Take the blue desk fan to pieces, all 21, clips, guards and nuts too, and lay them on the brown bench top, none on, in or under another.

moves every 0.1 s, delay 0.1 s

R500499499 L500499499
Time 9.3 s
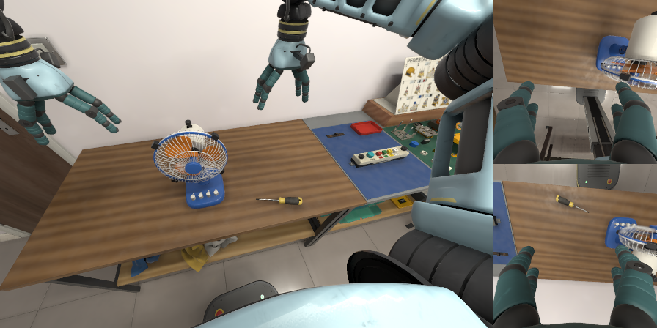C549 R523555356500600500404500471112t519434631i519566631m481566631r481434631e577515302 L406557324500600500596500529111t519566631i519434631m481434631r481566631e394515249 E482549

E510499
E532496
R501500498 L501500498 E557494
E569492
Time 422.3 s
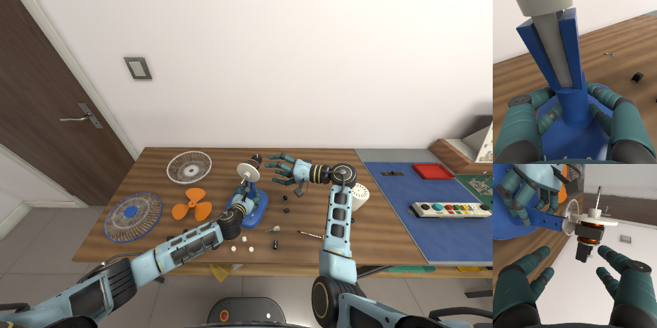C547 R525613347419536546461408503066t519458631i519540631m481542632r481459631e549618251 L503653346533546583589514457028t518519630i519475630m481477630r481527631e422613260 E500547

R497492494495500506500m500502500e501500501 Li502552454m502552461r503445464
Li502552454m502552461r503445464
R500499499500500501500 Li502552454m502552461r503445464
Li502552454m502552461r503445464
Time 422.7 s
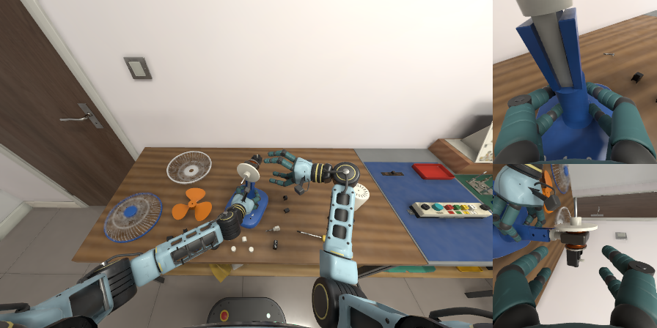C547 R522608343415531543473405514076t519454631i519546631m481546631r481454631e549618251 L503653346533546582589514457028t518519630i519475630m481477630r481527631e422613260 E500547

Li502552454m502552461r503445464
Li502552454m502552461r503445464
Li502552454m502552461r503445464
Li502552454m502552461r503445464
Li502552454m502552461r503445464
Li502552454m502552461r503445464
Li502552454m502552461r503445464
Li502552454m502552461r503445464
R495502501 Li502552454m502552461r503445464
R485505506 Li502552454m502552461r503445464
R478507509 Li502552454m502552461r503445464
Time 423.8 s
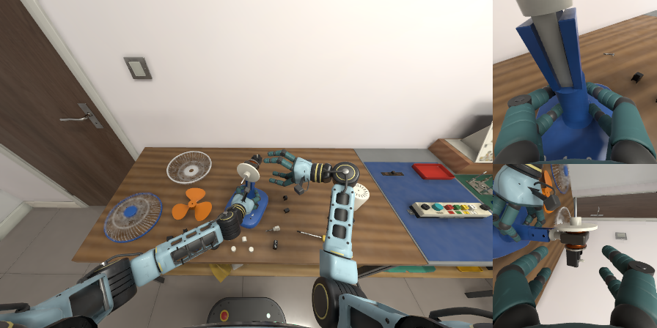C547 R522608344415531543473405514076t519454631i519546631m481546631r481454631e549618251 L503653346533546583589514457028t518519630i519475630m481477630r481527631e422613260 E500547

R475508511e500499504 Li502552454m502552461r503445464
R476508510e503499503 Li502552454m502552461r503445464
R477508510 Li502552454m502552461r503445464
R480507509 Li502552454m502552461r503445464
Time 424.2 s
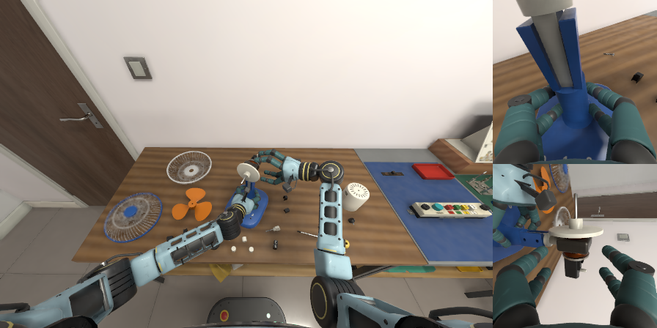C547 R515610347415531543473405514076t519454631i519546631m481546631r481454631e548618252 L503653346533546582589514457028t518519630i519475630m481477630r481527631e422613260 E500547

R485505507 Li502552454m502552461r503445464
R490503504 Li502552454m502552461r503445464
Li502552454m502552461r503445464
Li502552454m502552461r503445464
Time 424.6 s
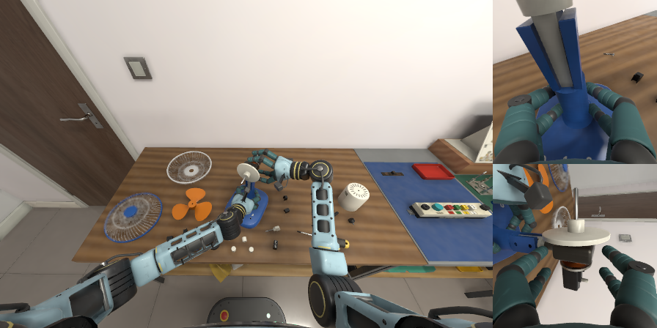C547 R509613350415531543473405514076t519454631i519546631m481546631r481454631e547617253 L503653346533546582589514457028t518519630i519475630m481477630r481527631e422613260 E500547

Li502552454m502552461r503445464
Li502552454m502552461r503445464
Li502552454m502552461r503445464
Rt500506500i500495500m500494500r500505500 Li502552454m502552461r503445464
Rt500512500i500489500m500488500r500511500 Li502552454m502552461r503445464
Rt500512500i500489500m500488500r500511500 Li502552454m502552461r503445464
Rt500512500i500489500m500488500r500511500 Li502552454m502552461r503445464
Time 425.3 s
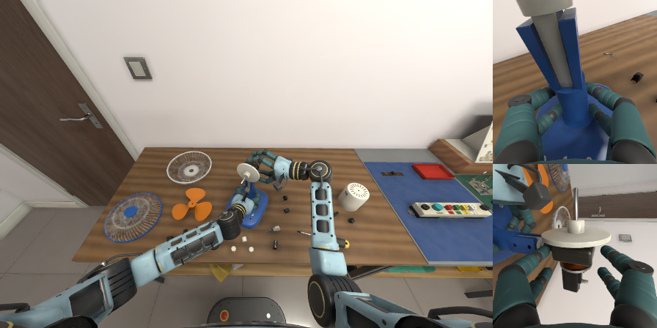C547 R508613350415531543473405514066t519460631i519542631m481541631r481458631e547617253 L503653346533546582589514457028t518519630i519475630m481477630r481527631e422613260 E500547

Rt500501500i500488500m500489500r500511500 Li502552454m502552461r503445464
Rt500509499i500487498m500487498r500513498 Li502552454m502552461r503445464
Rt500525492i500464487m500467487r500534487 Li502552454m502552461r503445464
Rt500540483i500447471m500453471r500548471 Li502552454m502552461r503445464
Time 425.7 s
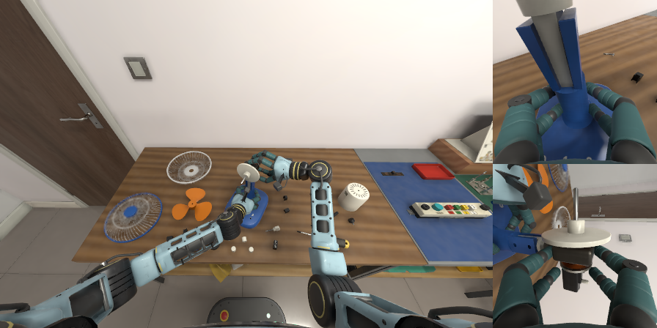C547 R508613350415531543473405514052t519466631i519534632m481528631r481471631e547617253 L503653346533546582589514457028t518519630i519475630m481477630r481527631e422613260 E500547

Rt500540482i500445467m500459472r500545471 Li502552454m502552461r503445464
R500496499t500535485i500448472m500472483r500539477 Li502552454m502552461r503445464
R499494499t500532488i500451476m500476487r500535481 Li502552454m502552461r503445464
R499492499t500530489i500454479m500478489r500533483 Li502552454m502552461r503445464
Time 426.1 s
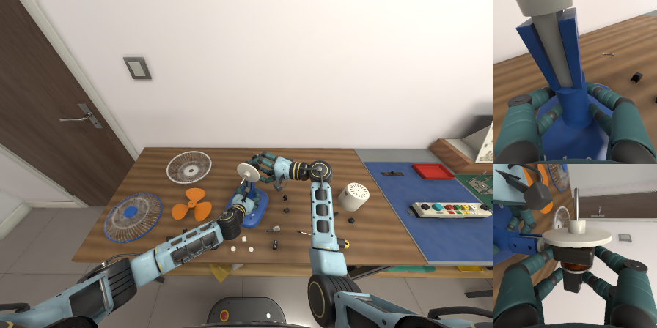C547 R508613350415530543473405514048t519469630i519533631m481513626r481478629e547617253 L503653346533546582589514456028t518520630i519475630m481477630r481527631e422613260 E500547

R499491499t500529490i500457481m500481491r500531485 Li502552454m502552461r503445464
R499489499t500529491i500458482m500482492r500530486 Li502552454m502552461r503445464
R500492498t500528491m500482491r500529486 Li502552454m502552461r503445463
R500492499t500527491i500459483r500529487 Li502552454m502552461r503445463
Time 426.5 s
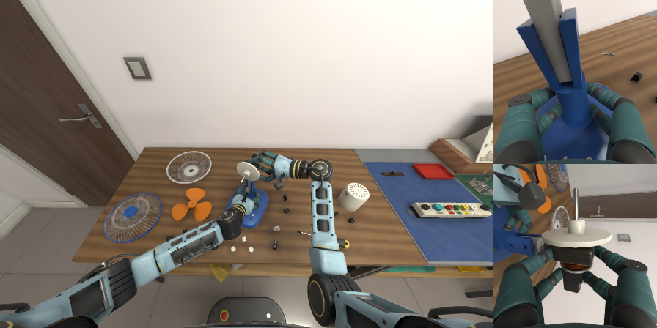C547 R508611350415531543473405514048t518468630i519533631m481513627r481477630e547617253 L503653346533546582589514457028t518520630i519475630m481477630r481527631e422613260 E500547

R500492499m500483491r500528487 Li502552454m502552461r503445463
R500492499 Li502552454m502552461r503445464
Li502552454m502552461r503445464
Li502552454m502552461r503445463
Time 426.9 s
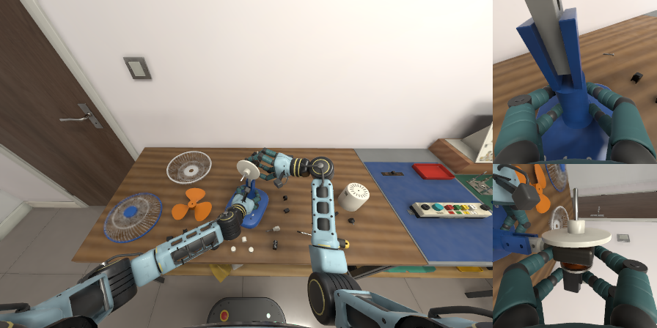C547 R508609350415531543472405514048t518468630i519533631m481513627r481477630e547617254 L503653346533546582589514457028t518520630i519475630m481477630r481527631e422613260 E500547

Li502552454m502552461r503445463
Li502552454m502552461r503445463
Li502552454m502552461r503445463
Li502552454m502552461r503445463
Li502552454m502552461r503445463
R499498498 Li502552454m502552462r503445464
Li502552454m502552462r503445464
Li502552454m502552461r503445463
Li502552454m502552461r503445463
Li502552454m502552462r503445464
Li502552454m502552462r503445464
Li502552454m502552462r503445464
R500492498 Lt499481492i502534483m502531486r502467488
R500480498 L498503497t500499500i500500501m500500499r500500499
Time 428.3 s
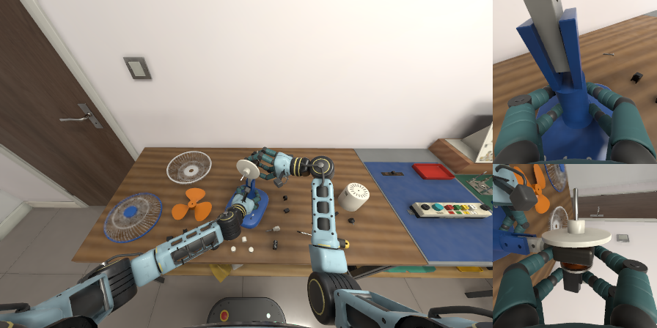C547 R508608350415531543472405514048t518468630i519533631m481513627r481477630e547617254 L503653346533546582589514457028t518520630i519475630m481477630r481527631e422613260 E500547

R501469498 L497502496t500502500i500498500m500498500r500502500
R502464499500500499500 Lt500504500i500497500m500496500r500504500
R507467499501498493500 L495498490t500512500i500491499m500491500r500509500
R515474499502495484500 L491492477t500522499i500481499m500482500r500518499
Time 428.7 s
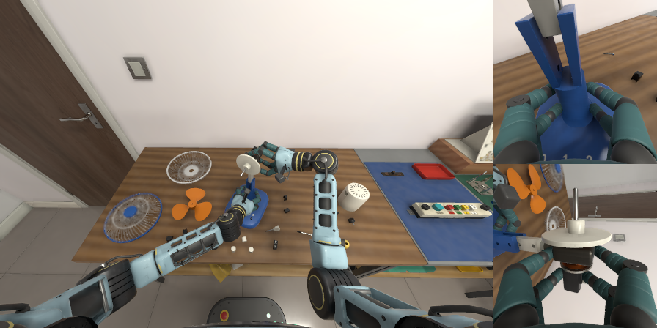C547 R508601350415531543472405514049t518468630i519533631m481513627r481477630e547616257 L503654345533545583589515457035t519523631i519471631m481474630r481530631e422614259 E500547

R523483499503492475500e526486533 L486483466t500519500i500487500m500486501r500515500
R528491499504489471500 L481474461t500509500i500493500r500506500
R532501499503487468500e538480532 L476464461r500499500e463490482
R534511500503485468500e549478526 L472455463m500499500e460485485
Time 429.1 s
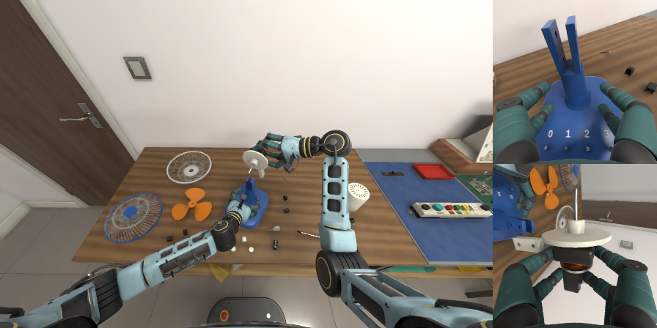C547 R514594350422549538450414509048t518468630i519533631m481513627r481477630e555612266 L499649337533545583589516457069t519543631i519458631m481459631r481545631e415613254 E500547

R537523500501484468500e556477520 L469450465e459480487
R540534500500483469500e553478514 L469447466e460478487
R542541499499482469500e549476510 L474455472e468480490
R542544499498481470500m500483492r500527488e538478508 L484471482
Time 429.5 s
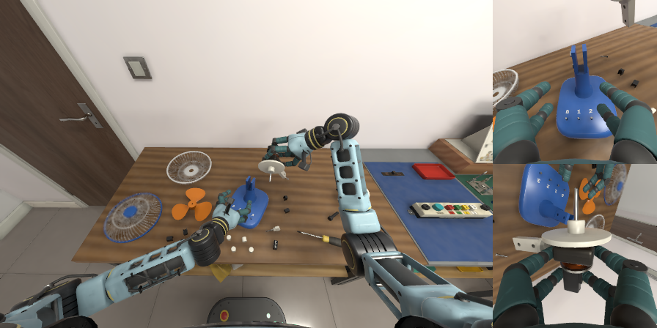C547 R525600350437572528424435497048t518468630i519533631m481513627r481477630e572604274 L490636326533545583589515457069t519543631i519458631m481458631r481543631e401608248 E500547

R542545500497480471500e528478509
R541546500495480472500e524477510
R541546500494479472500e517478511
R541546500492478473500
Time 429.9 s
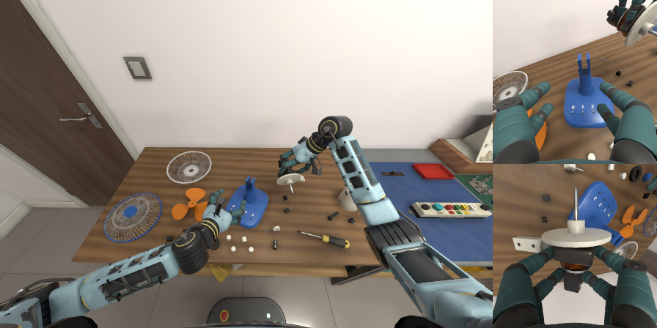C547 R540618350464592512408467477048t518468630i519533631m481514627r481477630e583597276 L485627321533545583589516457069t519543631i519458631m481458631r481543631e396604247 E500547

R541545499491478473500
R540545499489477474500t500526492i500460483
R538546500489478476500
R535546500488479478500m500484492r500526489
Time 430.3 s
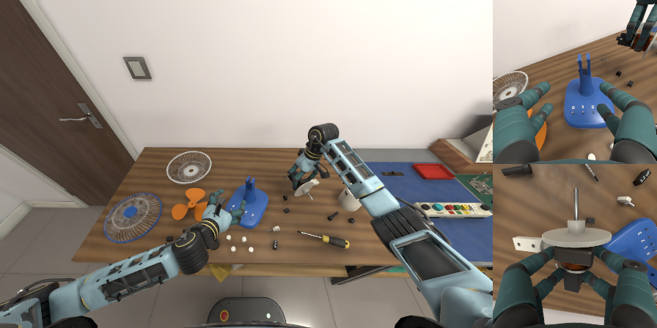C547 R555635349493600496411492455049t518468630i519533631m481514627r481478630e585592280 L485627321533545583589516457069t519543631i519458631m481458631r481543631e396604247 E500547

R527545500490484483500
R517543499493489489500t500525492r500525489
R508536498497495494500i500460484
R501525498
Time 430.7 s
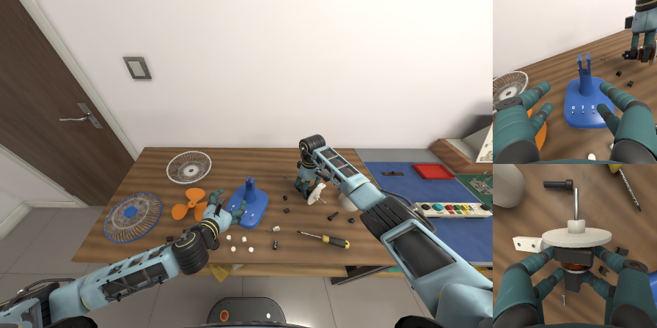C547 R565649349514598484420502440049t518469630i519533631m481514627r481478630e579589285 L485627321532545583589516457069t519543631i519458631m481458631r481543631e396604247 E500547

R499513498
R498505499
hold
hold
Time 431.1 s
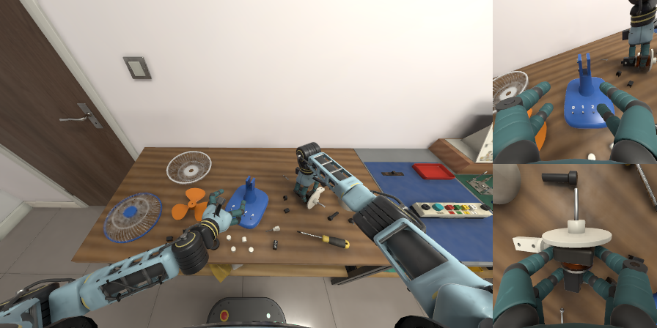C547 R567658349517597483422503437049t518469630i519534631m481514627r481478630e576590285 L485627321533545583589516457069t519543631i519458631m481458631r481543631e396604247 E500547

hold
Rt500519495i500469490m500488495r500519493
Rt500506499i500489498m500496498r500506498
Rt500499500i500501500m500501500r500499500
R499494499t500497500i500503500m500503500r500497500
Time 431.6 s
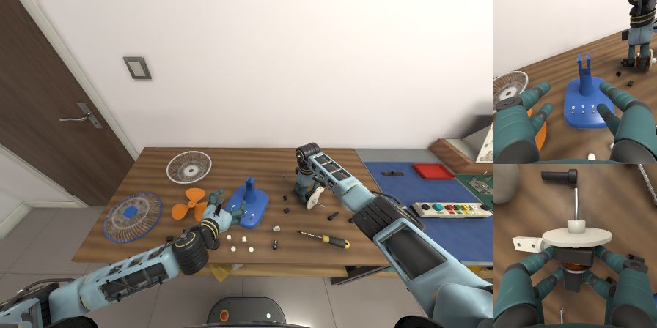C547 R566658349517597483422503437050t518468630i519535631m481515627r481477630e576590285 L485627321533545583589516457069t519543631i519458631m481458631r481543631e396604247 E500547

R499481499t500495500i500504500m500504500r500495500
R500466498t500485501i500514500m500526503r500479501
R501454497t500484500i500510500m500531502r500479501
R504449494t500493500i500505500m500523502r500485501e522485500
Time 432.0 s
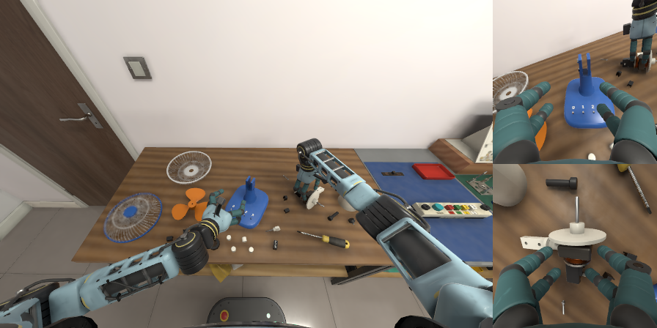C547 R566652349518597484422504437069t518457631i519543631m481529630r481466631e578589285 L485627321533544583589516457069t519543631i519458631m481458631r481543631e396604247 E500547

R511443485t500501500m500509501r500495500e536477496
R520437475r500499500e549468491
R526434467i500499500e556458486
R527437464t500501500e552455483
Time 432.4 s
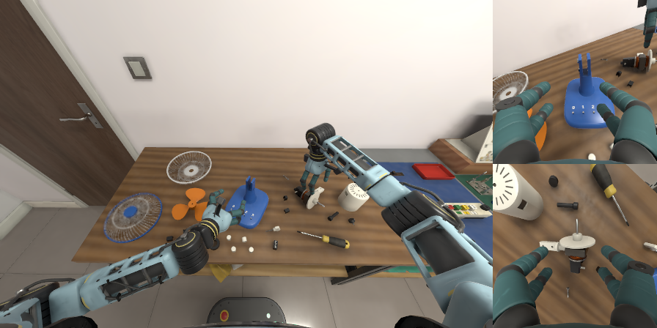C547 R570632345518597485422505437074t518455631i519545631m481544631r481456631e589583284 L485627321533544583589516457069t519543631i519458631m481458631r481543631e396604247 E500547

R519455472498500500500e535465487
R510476483
hold
hold
